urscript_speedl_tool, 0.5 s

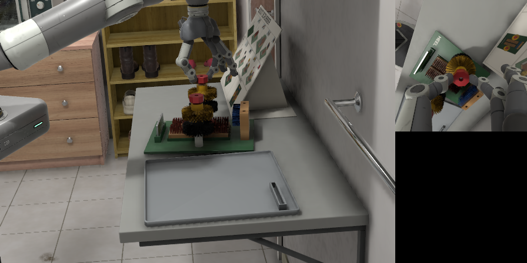R -17 521 1884, 0 100 0, 86 0 51, 32, tips 0 -29 175, 30 96 175, 0 26 178, -30 96 176. Camera 690, -2 35 94, 100 5 0

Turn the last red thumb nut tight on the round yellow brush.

speedl(in_tool([0.000, -0.001, 0.001, 0.00, 0.00, 1.84]), a=5)
rq_move(227)
set_thumb([0.000, 0.000, 0.000])
set_index([0.000, 0.000, 0.000])
set_middle([0.000, 0.000, 0.000])
set_ring([0.000, 0.000, 0.000])
